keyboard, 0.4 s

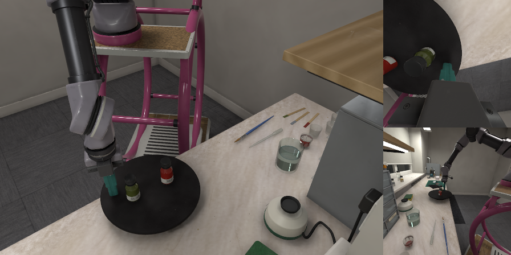R -205 604 492, 1 100 1, -96 1 -29, 0. Camera 656, 0 63 78, 100 0 0

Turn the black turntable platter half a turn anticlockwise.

> d15 s35
